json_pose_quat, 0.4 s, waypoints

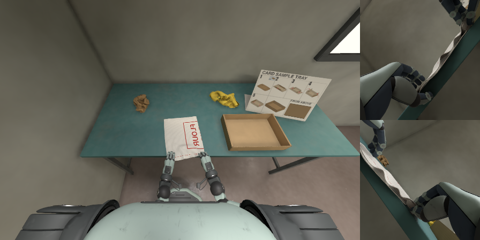R 375 -124 817, 76 17 -63, 59 22 77, 0, tips 13 31 104, 18 42 105, 3 41 107, -11 38 102. L 371 45 800, 83 -8 -55, -54 13 -83, 28, tips 13 -19 104, 18 -60 105, 3 -60 105, -11 -60 102. Base. Head 0 55. Camera 123 -1 1548, 57 0 -82, 0 -100 0
{"right": {"position": [0.375, -0.124, 0.817], "rotation": [0.284, 0.534, 0.728, 0.323], "gripper": 0.000, "thumb": [0.013, 0.031, 0.104], "index": [0.018, 0.042, 0.105], "middle": [0.003, 0.041, 0.107], "ring": [-0.011, 0.038, 0.102]}, "left": {"position": [0.371, 0.045, 0.800], "rotation": [0.333, -0.566, 0.675, -0.337], "gripper": 0.028, "thumb": [0.013, -0.019, 0.104], "index": [0.018, -0.060, 0.105], "middle": [0.003, -0.060, 0.105], "ring": [-0.011, -0.060, 0.102]}, "base": [0.000, 0.000, 0.000], "head": [0.000, 0.959]}

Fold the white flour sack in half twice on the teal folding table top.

{"right": {"position": [0.376, -0.124, 0.816], "rotation": [0.279, 0.533, 0.732, 0.318], "thumb": [0.019, 0.072, 0.077], "index": [0.013, 0.014, 0.088], "middle": [0.005, 0.025, 0.096]}, "left": {"position": [0.370, 0.045, 0.801], "rotation": [0.330, -0.567, 0.678, -0.331], "gripper": 0.023, "thumb": [0.013, -0.022, 0.104], "index": [0.018, -0.056, 0.105], "middle": [0.003, -0.056, 0.105], "ring": [-0.011, -0.055, 0.102]}}
